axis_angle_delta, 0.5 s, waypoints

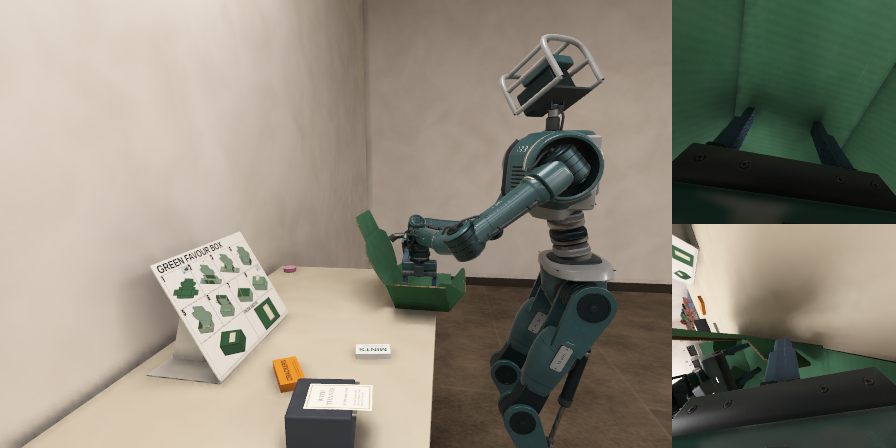R 490 -191 835, 18 69 -70, -1 -71 -71, 0. L 417 26 795, 0 1 -100, -100 1 0, 79. Base. Camera 345 1390 1266, 25 -96 -16, -97 -25 -4

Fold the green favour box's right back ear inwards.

right position: -2.0 8.8 -1.0; rotation: -0.34 -0.67 -0.66 8.2
left position: 0.0 -0.1 -1.6; rotation: -0.62 -0.71 -0.33 0.2; gripper: 7.9
base: 0.0 0.0 0.0
